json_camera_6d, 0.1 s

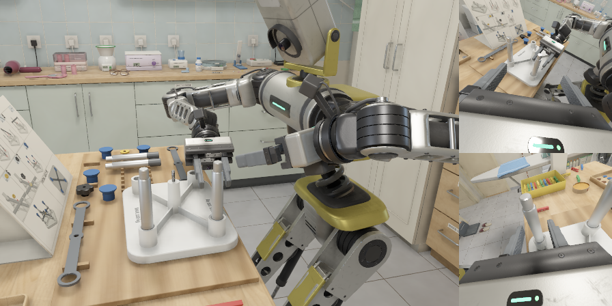R -33 61 849, 17 68 -71, -98 5 -19, 47. L 67 -1 658, -61 13 78, 75 -22 62, 110. Base. Camera 507, 2 -94 -35
{"right": {"position": [-0.033, 0.061, 0.849], "rotation": [0.090, -0.734, -0.674, -0.981, 0.052, -0.187], "gripper": 0.047}, "left": {"position": [0.067, -0.001, 0.658], "rotation": [-0.254, -0.966, -0.040, 0.753, -0.224, 0.619], "gripper": 0.110}, "base": [0.000, 0.000, 0.000]}

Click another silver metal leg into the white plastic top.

{"right": {"position": [-0.044, 0.036, 0.874], "rotation": [0.051, -0.702, -0.711, -0.987, 0.072, -0.142], "gripper": 0.047}, "left": {"position": [0.067, -0.001, 0.658], "rotation": [-0.254, -0.966, -0.039, 0.753, -0.223, 0.619], "gripper": 0.110}, "base": [0.000, 0.000, 0.000]}
